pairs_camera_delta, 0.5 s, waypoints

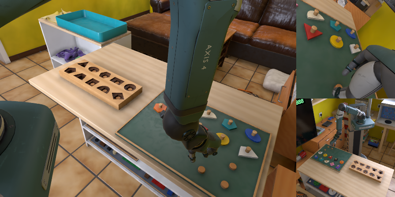R 159 178 574, -5 76 65, 94 -19 29, 18, tips 15 24 124, 15 70 125, 7 44 74. Base. Camera 559, 5 -77 -64

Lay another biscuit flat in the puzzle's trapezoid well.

position x=+11 y=+21 z=-3 rotation rx=-0.1 ry=+0.4 rz=+0.3 grip=+1 thumb thumb_x=+0 thumb_y=+0 thumb_z=+0 index index_x=+0 index_y=+1 index_z=+1 middle middle_x=+0 middle_y=+0 middle_z=+0 | base forward=+0 left=+0 turn_left=+0.0
